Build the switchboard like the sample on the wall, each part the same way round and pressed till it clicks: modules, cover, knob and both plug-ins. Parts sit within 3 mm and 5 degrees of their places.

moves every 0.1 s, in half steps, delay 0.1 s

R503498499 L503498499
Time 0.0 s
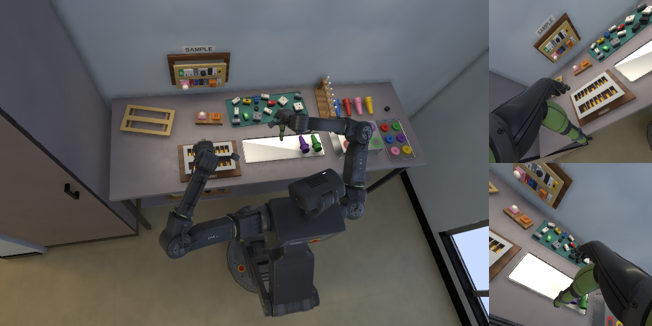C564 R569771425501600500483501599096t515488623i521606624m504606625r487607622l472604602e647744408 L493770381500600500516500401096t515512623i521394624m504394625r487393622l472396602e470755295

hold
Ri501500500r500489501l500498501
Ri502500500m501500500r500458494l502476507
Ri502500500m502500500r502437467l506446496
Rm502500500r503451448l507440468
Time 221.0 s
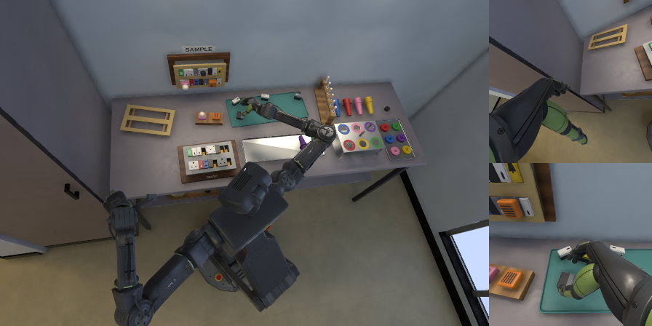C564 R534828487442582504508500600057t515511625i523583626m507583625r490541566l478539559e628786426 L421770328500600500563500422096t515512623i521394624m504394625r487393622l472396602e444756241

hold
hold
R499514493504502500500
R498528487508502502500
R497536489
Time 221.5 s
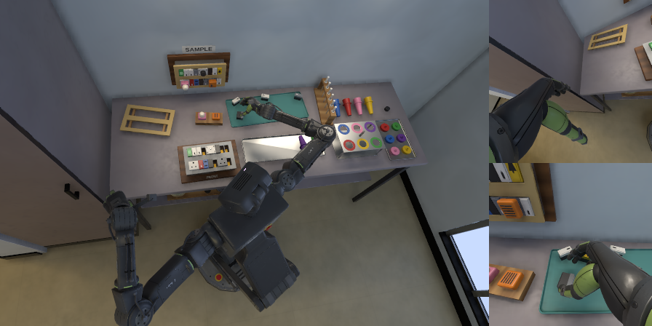C564 R533829486442581506508499600057t515511625i523583626m507583625r490541566l478539559e628786426 L421770328500600500563500422096t515512623i521394624m504394625r487393622l472396602e444756241

R497534496
R499536502
R499532502
R499526502
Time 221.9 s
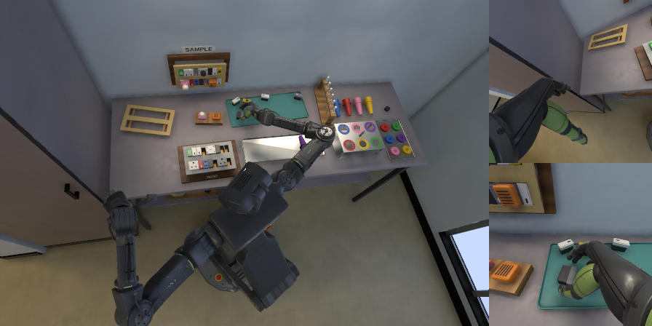C564 R533837485442581508509497600057t515511625i523583626m507583625r490541566l478539559e628787426 L421770328500600500563500422096t515512623i521394624m504394625r487393622l472396602e444756241

R499518502
R500508500
hold
R500500500
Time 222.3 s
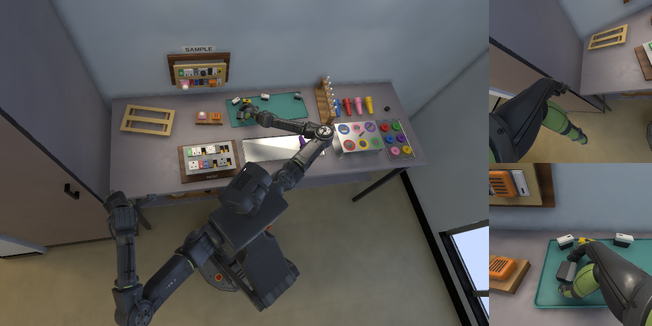C564 R533841485442581508509497600057t515511625i523583626m507583625r490541566l478539559e627787427 L421770328500600500563500422096t515512623i521394624m504394625r487393622l472396602e444756241

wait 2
R500498500t500506500i500494500m499494501
R500496500t500512500i500488500m499488501
Rt500512500i500488500m500488500
Rt500510500i500494500m500494500
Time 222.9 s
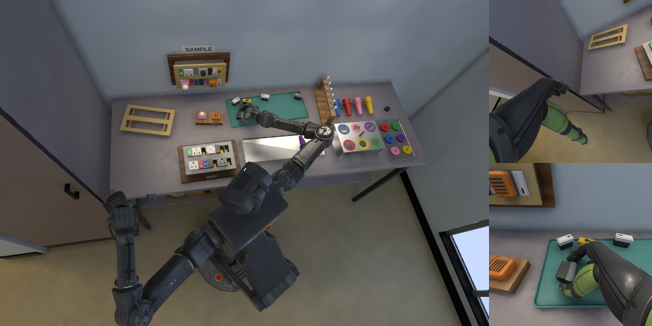C564 R533841485442581508509497600046t515516625i523577626m506577626r490541566l478539559e627787426 L421770328500600500563500422096t515512623i521394624m504394625r487393622l472396602e444756241

R500500500t500505499m500496498
Rt502519496i499492498m499490497r500500498l500501498
Rt503531491i499485496m499484494r500500497l501500497
R500494500t503534489i498484496m499482494r500500497l501501497
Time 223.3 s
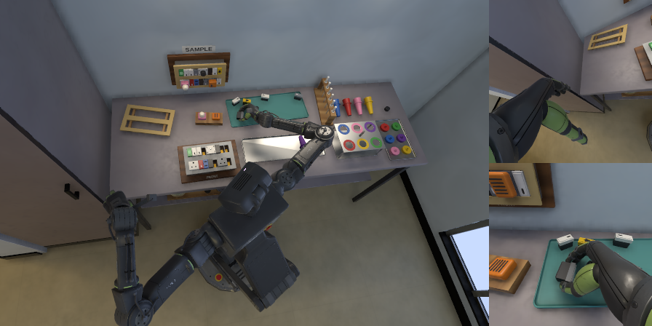C564 R533841485442581508509497600040t515519625i524572626m506574626r490541565l478539559e627787426 L421770328500600500563500422096t515512623i521394624m504394625r487393622l472396602e444756241

R500472500t503534488i498482495m500480493r500500497l501501497
R499442502501500498500t503534489r500500497
R507418504500500487500r500500497l500500498
R518408505496500473500r500500497l500500498
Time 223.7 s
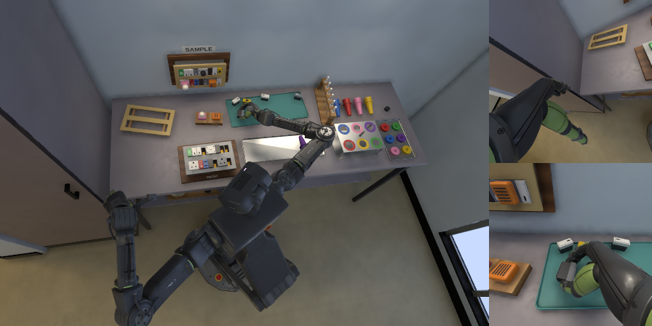C564 R533835486442581508509497600037t515521624i523572625m507574626r490541561l479540555e628787426 L421770328500600500563500422096t515512623i521394624m504394625r487393622l472396602e444756241

R527430505493500461500e479470514
R531462505494500452500r500501497l500501498e471460521
R534482509495500448500e465464525
R534494509495502448500
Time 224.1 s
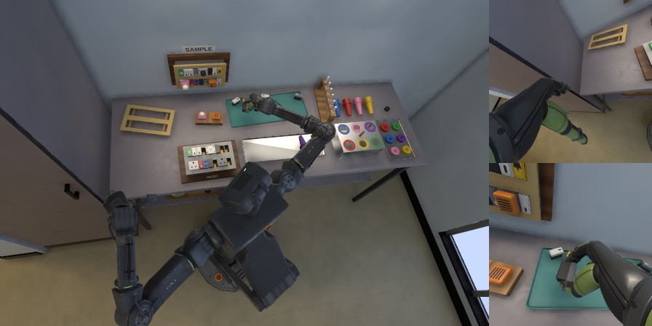C564 R540821486465594505508498600037t515520624i524571625m507574626r490541558l479540553e624781428 L421770327500600500563500422096t515512623i521394624m504394625r487393622l472396602e444756241

R534498509495502448500r499501499l500501499
R533500510494500447500
R533500510494500447500
R534500509495502448500t503527492i499487497m498485495r500501499l500500499
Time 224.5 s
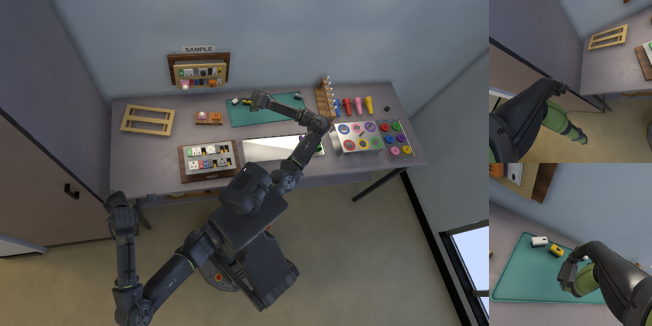C564 R549821488504600501507498600037t515520624i523571625m507573625r490542556l478542551e616775433 L421770328500600500563500422096t515512623i521394624m504394625r487393622l472396602e444756241

R534502509497502449500t502525493i499488497m498486496
R534504509495500448500
R534510509495500448500e453478516
R534520509495502448500
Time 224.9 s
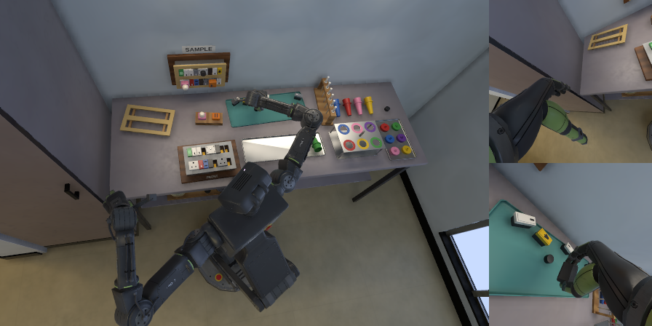C564 R558821490542591498507499600037t515520624i523571625m506573626r490543555l478542550e607770438 L421770328500600500563500422096t515512623i521394624m504394625r487393622l472396602e444756241

R534536509497502449500
R532554508497500453500
R524562506498500470500
R512558502498500486500
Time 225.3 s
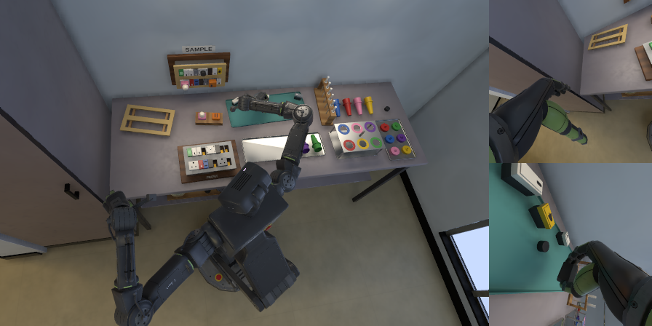C564 R565827492569572495508499600037t515520624i523571625m506573626r490543555l478542550e596770442 L421770328500600500563500422096t515512623i521394624m504394625r487393622l472396602e444756241

R504536500
hold
hold
hold
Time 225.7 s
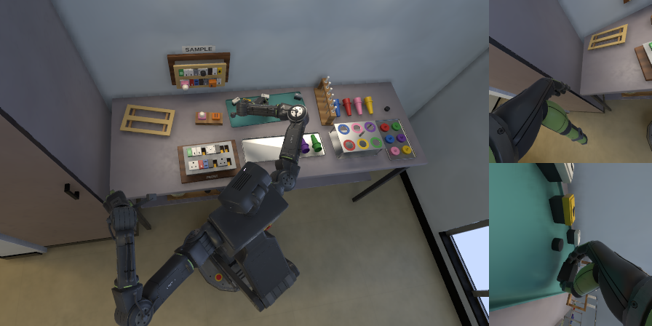C564 R568836492577564494508500600037t515520624i523571625m506573626r490543555l478542550e593773443 L421770328500600500563500422096t515512623i521394624m504394625r487393622l472396602e444756241

hold
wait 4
R501500498
R501506498
R503510499
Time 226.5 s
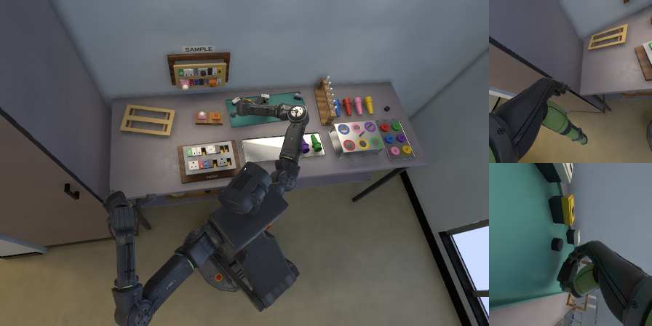C564 R568836492576565495507500600037t515520624i523571625m506573626r490543555l478542550e594773443 L421770328500600500563500422096t515512623i521394624m504394625r487393622l472396602e444756241

R502510501
R500510500500502500500
R500510500
R501510498
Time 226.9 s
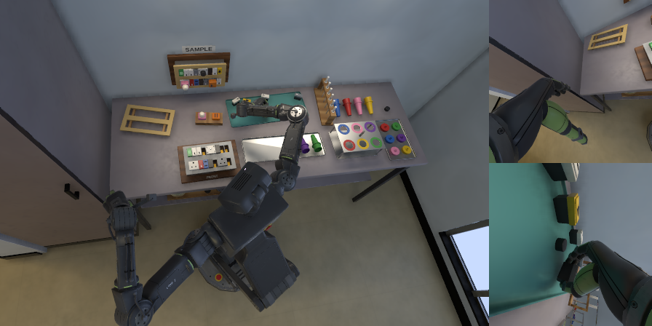C564 R568839492576564494508500600037t515520624i523571625m506573626r490543555l478542550e593774443 L421770328500600500563500422096t515512623i521394624m504394625r487393622l472396602e444756241

R501510498
R500498500t502528492i499487497m500485495
R503496499t503530491i499485496m500484494
hold
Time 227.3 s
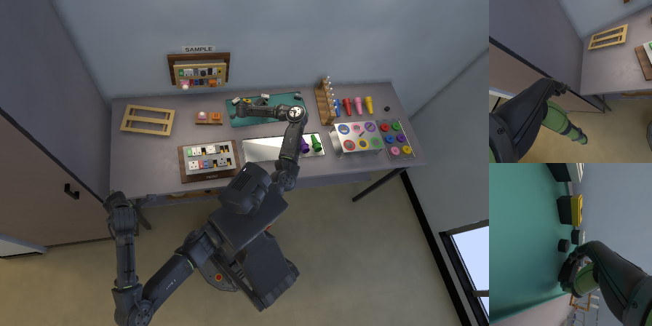C564 R568840492576564494508499600037t514520624i523571625m506573626r490543555l478542550e593775444 L421770327500600500563500422096t515512623i521394624m504394625r487393622l472396602e444756241

Rt503530491
Rm499484495
hold
Rt503527492i499487497m499485495
Rt501513498i500494499m499493498
Rt500499500i500501500m500501500
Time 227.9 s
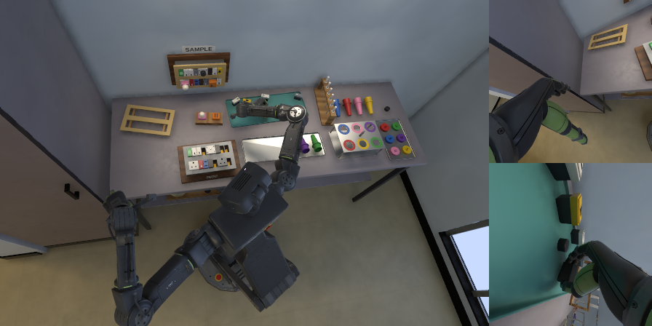C564 R568840492576564494508500600037t515520624i523571625m507573626r490543555l478542550e593775444 L421770328500600500563500422096t515512623i521394624m504394625r487393622l472396602e444756241

Rt500498500i500503500m500503500
Rt500496500i500505500m500504500
Rt500491500i500511500m500510500r500499502l500499501
Rt500492500i500509500m500507500r500498506l501498505
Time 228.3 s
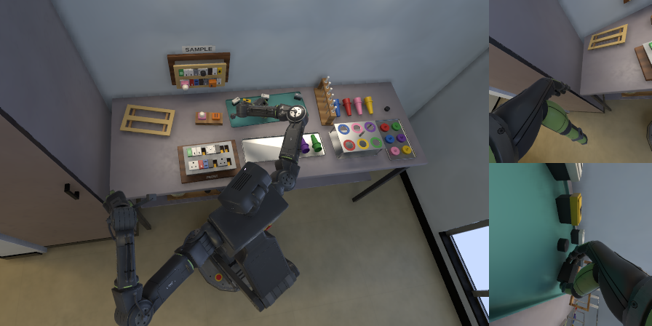C564 R568840492576564494508500600043t515517624i524574625m507576626r490543555l478542550e593775444 L421770328500600500563500422096t515512623i521394624m504394625r487393622l472396602e444756241

Rt500496500i500505500r500499504l501499504
Rr500499507l501499506
hold
Rr500499504l500499504
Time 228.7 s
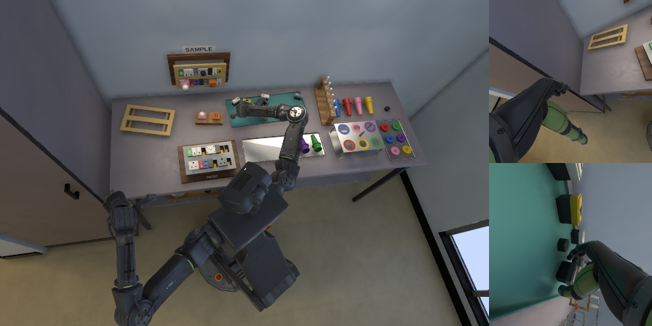C564 R568840492576564494508500600058t514510624i524583625m507583626r490541561l478540555e593775444 L421770328500600500563500422096t515512623i521394624m504394625r487393622l472396602e444756241

R501478498t501501500r500500502
R501450498499500502500
R503436499501500516500
R507438499503502538500
